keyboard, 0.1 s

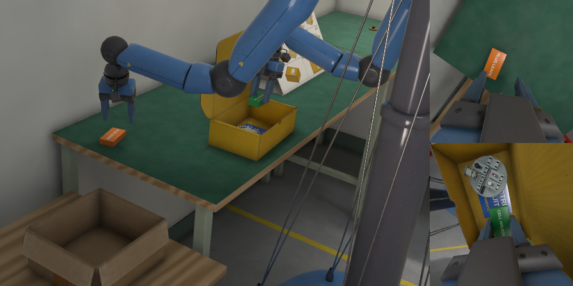R 199 758 1805, -14 97 -20, -83 -1 55, 37. L -219 779 1638, 2 97 23, 100 0 -9, 64. Base. Camera 870, 4 46 89, 100 -8 0

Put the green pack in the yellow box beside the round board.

R> f20 q1 x2 L> a8 f7 w6 e4
